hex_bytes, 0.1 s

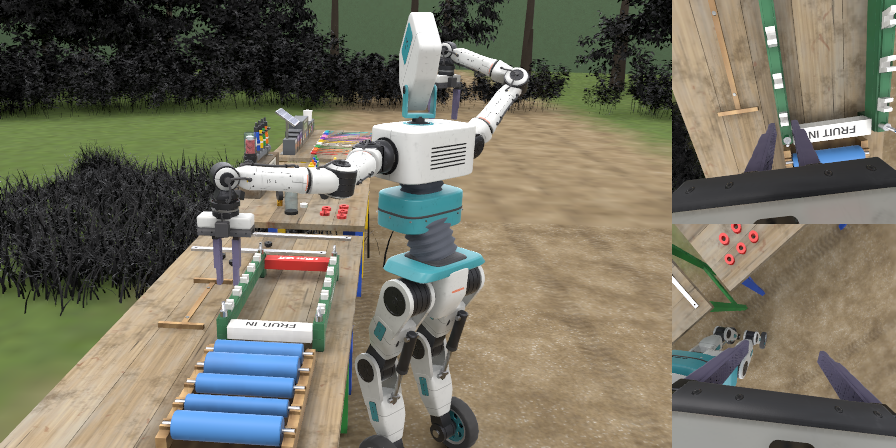R 431 294 2416, 0 100 0, 77 0 64, 128. L -258 571 1379, 0 100 0, 100 0 -8, 29. Base. Camera 721, 0 29 96, 100 -1 0

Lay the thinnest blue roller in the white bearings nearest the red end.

8008008008008008000007FA8017BE800800800C5B800800800
